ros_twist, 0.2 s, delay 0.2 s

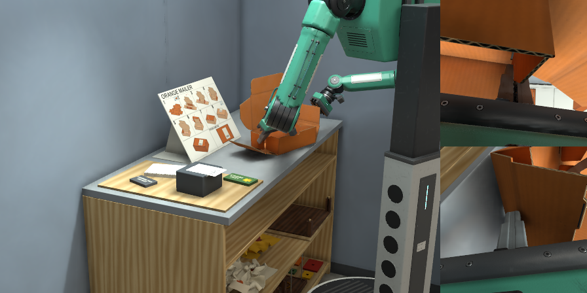R 494 -79 83, 5 70 -71, -9 71 69, 0. L 484 194 46, 58 9 -81, -14 99 0, 3. Base. Camera -1298 1628 730, 79 -54 -30, -57 -82 0

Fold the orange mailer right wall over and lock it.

right_twist: {linear: {x: 0.000, y: -0.003, z: 0.003}, angular: {x: -0.01, y: 0.01, z: 0.00}}
right_gripper: {position: 0.052}
left_twist: {linear: {x: 0.000, y: -0.002, z: 0.000}, angular: {x: 0.00, y: 0.00, z: 0.00}}
left_gripper: {position: 0.000}
cmd_vel: {linear: {x: 0.000, y: 0.000}, angular: {z: 0.00}}
